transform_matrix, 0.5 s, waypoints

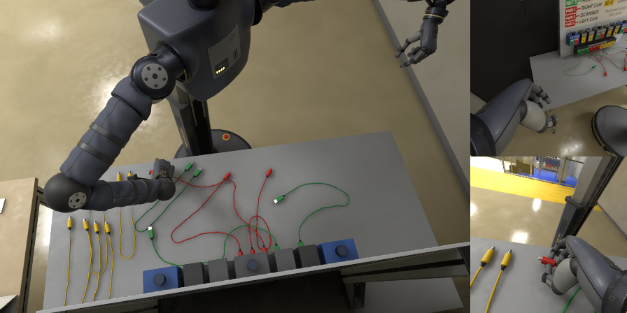R 48 -345 22, -35 -24 -90, -57 82 0, 2, tips 18 37 105, 19 62 107, 6 45 62, -10 42 56, -22 42 51. L 502 490 296, -29 -37 -88, -79 62 0, 15, tips 15 -25 124, 15 -68 125, 7 -43 74, -10 -40 66, -22 -39 60. Base. Camera 547 -451 1108, -26 31 -91, 75 66 1
right matrix: -0.740 -0.574 -0.352 0.048 -0.519 0.819 -0.245 -0.345 0.429 0.002 -0.903 0.022; gripper: 0.002; thumb: 0.018 0.037 0.105; index: 0.019 0.062 0.107; middle: 0.006 0.045 0.062; ring: -0.010 0.042 0.056; little: -0.022 0.042 0.051
left matrix: -0.545 -0.785 -0.294 0.502 -0.692 0.619 -0.370 0.490 0.472 0.001 -0.881 0.296; gripper: 0.015; thumb: 0.015 -0.025 0.124; index: 0.015 -0.068 0.125; middle: 0.007 -0.043 0.074; ring: -0.010 -0.040 0.066; little: -0.022 -0.039 0.060
base: 0.000 0.000 0.000

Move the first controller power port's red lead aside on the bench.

right matrix: -0.743 -0.573 -0.347 0.049 -0.520 0.820 -0.240 -0.344 0.422 0.002 -0.907 -0.002; gripper: 0.001; thumb: 0.018 0.036 0.105; index: 0.019 0.063 0.107; middle: 0.006 0.044 0.063; ring: -0.010 0.041 0.056
left matrix: -0.545 -0.785 -0.293 0.502 -0.692 0.619 -0.371 0.490 0.473 0.001 -0.881 0.296; thumb: 0.015 -0.024 0.124; little: -0.021 -0.039 0.060
